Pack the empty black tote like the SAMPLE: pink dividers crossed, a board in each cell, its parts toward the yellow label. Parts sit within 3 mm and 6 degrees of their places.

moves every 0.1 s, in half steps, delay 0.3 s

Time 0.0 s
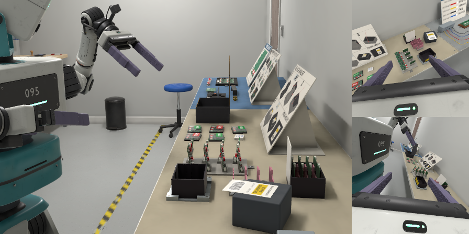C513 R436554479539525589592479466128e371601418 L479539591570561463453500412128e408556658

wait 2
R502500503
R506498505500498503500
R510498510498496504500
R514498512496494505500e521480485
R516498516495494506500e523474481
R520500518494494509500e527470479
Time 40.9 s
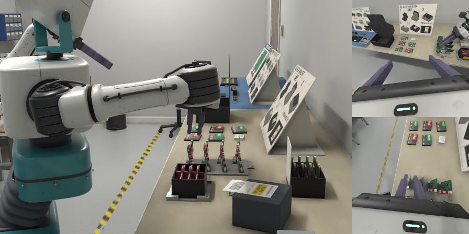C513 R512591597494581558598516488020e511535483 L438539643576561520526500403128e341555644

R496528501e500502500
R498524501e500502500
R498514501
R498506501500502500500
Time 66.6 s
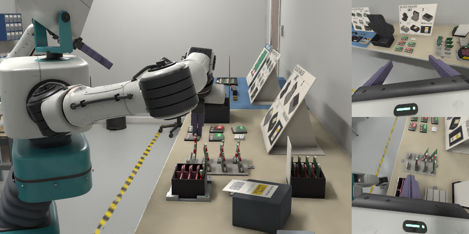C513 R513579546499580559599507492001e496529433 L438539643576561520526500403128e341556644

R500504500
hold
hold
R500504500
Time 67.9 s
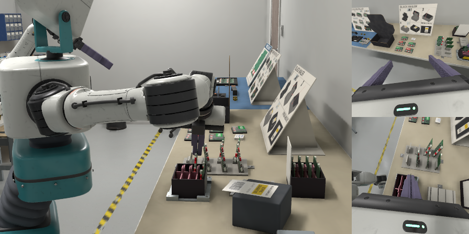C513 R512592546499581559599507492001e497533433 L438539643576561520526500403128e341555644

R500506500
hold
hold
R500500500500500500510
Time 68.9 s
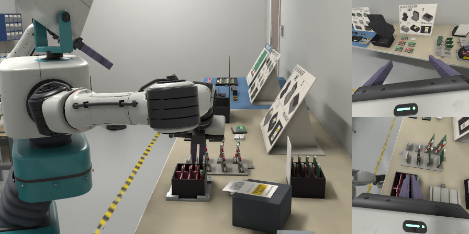C513 R512599546499581559599507492007e498536433 L438539643576561520526500403128e341555644

R503478500500500500513
R504460502499500498500
R504450509496500498500
R508464531488500494500e521456547
R513482557479502488500
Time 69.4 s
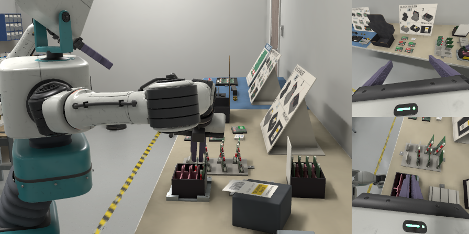C513 R513596546499581559599507492007e498535433 L438539643576561520526500403128e341555644

R515494577473504482500
R515498587469506480500
R514500583470506482500
R511502568477506485500
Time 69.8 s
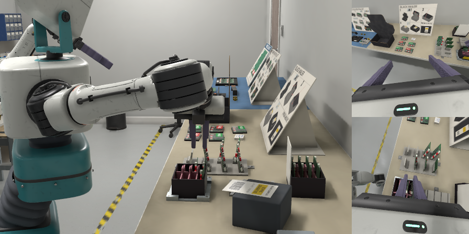C513 R515589553503586552600501491020e502526444 L438539643576561520526500403128e341555644

R508508539486504490500
R504514517494502495500
R502518503
R500514500
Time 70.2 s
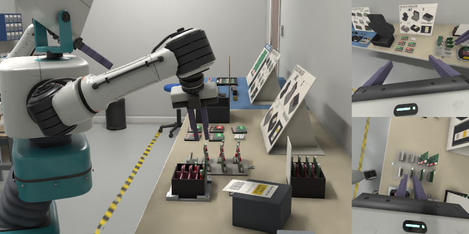C513 R517589570516593531598487489020e506516474 L438539643576561520526500403128e341555644

R500506500
hold
hold
R502504499
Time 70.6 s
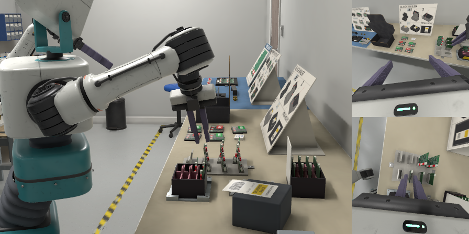C513 R518592572519594528598484488020e506516479 L438539643576561520526500403128e341555644

R503512500
R503522500
R504528499
R504524499
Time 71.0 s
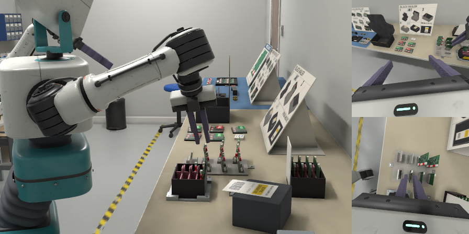C513 R518593572519594529598484488020e507516479 L438539643576561520526500403128e341555644

R503514500
R500506500
hold
hold
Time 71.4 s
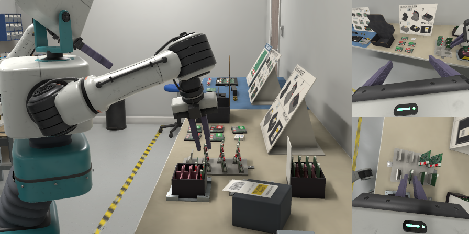C513 R519597572519594529598484488020e507519479 L438539643576561520526500403128e341555644

R502500499500500500480
hold
R500500500
hold
hold
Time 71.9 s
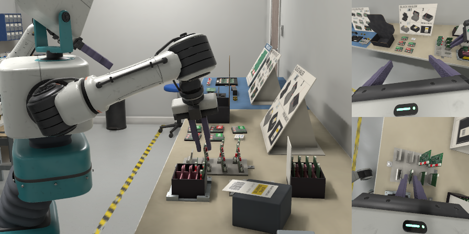C513 R519598572519594529598484488020e508519479 L438539643576561520526500403128e341555644

hold
R498488501
R496472501
R491446501e488470496
R488426501e484460494
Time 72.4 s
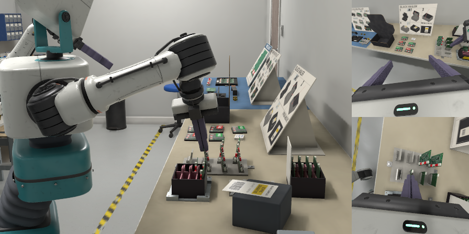C513 R519598572519594529598484488001e508519479 L438539643576561520526500403128e341555644

R487422502500502500500
R490432497500506500500
R499458488500524500500
R507482478501542502500
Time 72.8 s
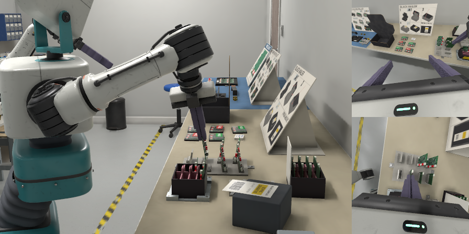C513 R517587572519594529598484488001e505514478 L438539643576561520526500403128e341555644

R509496471500558503500
R512500465500568503500
R512500465501572502500e479468515
R511502463500574500500
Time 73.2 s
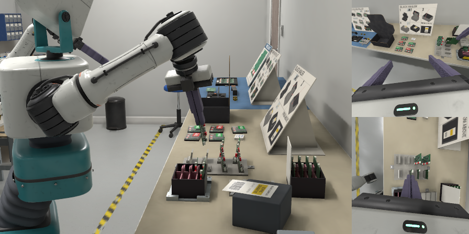C513 R517577570523594526595485471001e502507478 L438539643576561520526500403128e341555644

R511500463500574500500
R509500464501572502500
R506500464503572500500
R502500464501574502500
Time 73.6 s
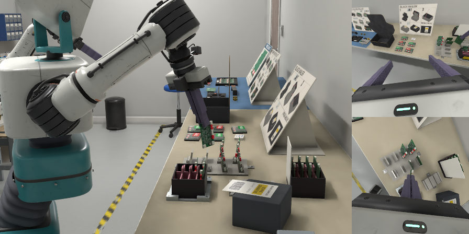C513 R519577563531594513571486431001e498501481 L438539643576561520526500403128e341555644

R500498466503574500500
R497500465502572499500e487486519
R497502465500572500500e487486519
R493500466500572500500
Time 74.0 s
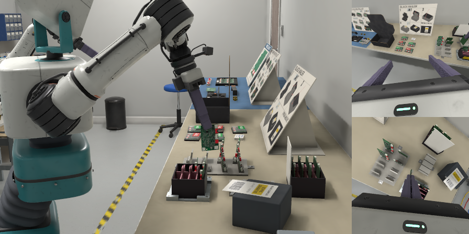C513 R521577554532594494517488402001e495498485 L438539643576561520526500403128e341555644

R491500467502572499500
R489500466502572499500
R486500466502574499500
R484500467502574499500
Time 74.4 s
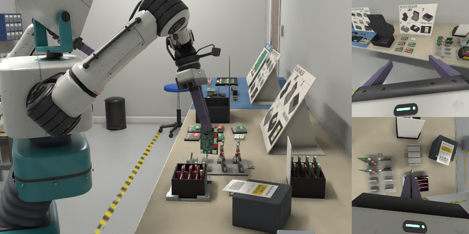C513 R520577546524595478462489408001e493495489 L438539643576561520526500403128e341555644

R483500466500572497500
R481500467500572497500
R479500466499572498500
R478500469500570500500
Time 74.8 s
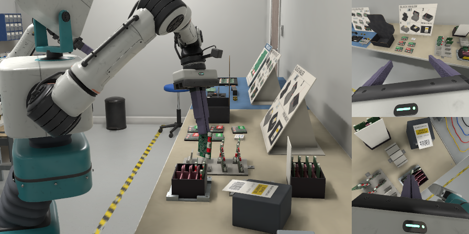C513 R517577539510595470419491443001e492495489 L438539643576561520526500403128e341555644

R482500474500560500500
R486504480499546498500
R492520489499526498500
R498532497
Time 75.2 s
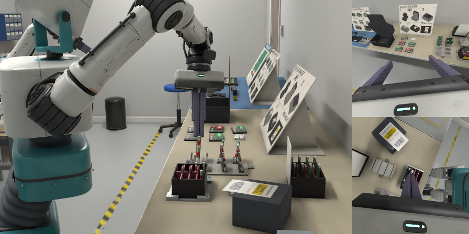C513 R512577532495595469400492494001e492493485 L438539643576561520526500403128e341555644

R500530500
R500520500500500500500
R500510500
hold
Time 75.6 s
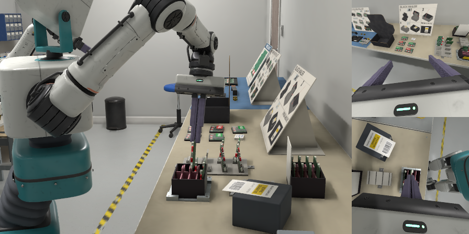C513 R510581529489595470402493516001e492493483 L438539643576561520526500403128e341555644

hold
hold
R500504500
R500512500
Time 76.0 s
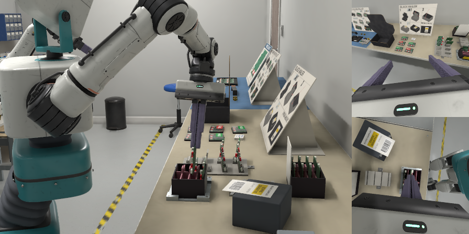C513 R510584529489595470402493516001e493494483 L438539643576561520526500403128e341555644

R500524500
R500534500
R500538500
R500538500
R500538500
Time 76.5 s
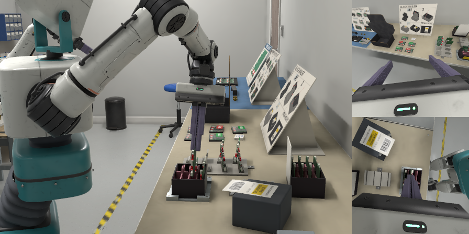C513 R510587529489595470402493516001e494495483 L438539643576561520526500403128e341555644

R500536500
R500528500
R500516500
R500506500
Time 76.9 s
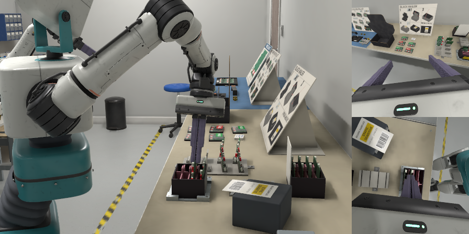C513 R510595529488595470402493516001e496499485 L438539643576561520526500403128e341555644

hold
hold
R500500500501500502510
R500500500501500502507
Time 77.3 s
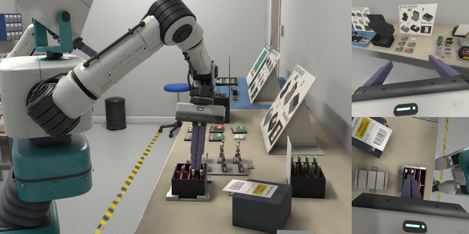C513 R510599529489595470402493516001e497500486 L438539643576561520526500403128e341555644

hold
hold
hold
hold
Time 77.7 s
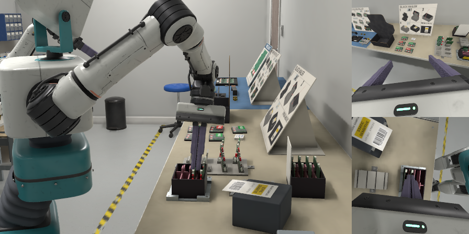C513 R510599529488595471402492516001e497500485 L438539643576561520526500403128e341555644

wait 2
R502490499
R503476500500500500513
R504456502499498498500
R507446503499494498500
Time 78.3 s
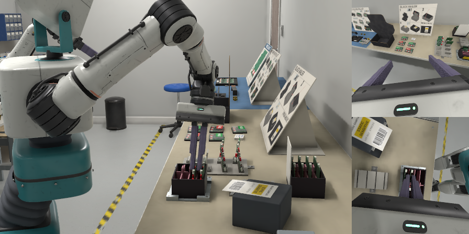C513 R510599529488595471402492516007e497500486 L438539643576561520526500403128e341555644

R515460514499478498500
R524480527496458498500
R530496540492442496500e493504552
R535500546493434493500
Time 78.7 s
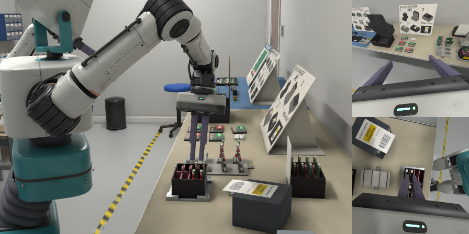C513 R511591529489595470401493514020e495497484 L438539643576561520526500403128e341555644

R535500549494432492500
R535500549497430492500
R533500547497430492500
R532500549499430491500
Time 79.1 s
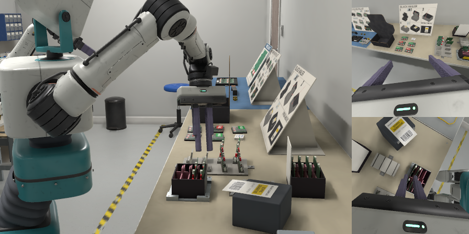C513 R518588537505594465404496474020e494498494 L438539643576561520526500403128e341555644

R530500550500430490500
R527500549500430490500
R526500548502430489500
R525500549503430490500
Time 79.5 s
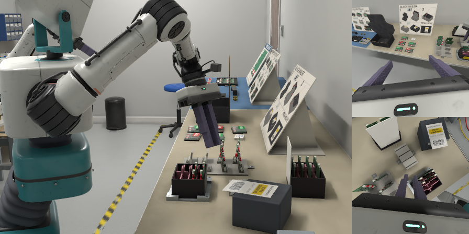C513 R525588548528592472430499428020e493499498 L438539643576561520526500403128e341555644

R520498549504430492500
R519500551505430494500e513504464
R517500552507432493500
R514500551508432494500
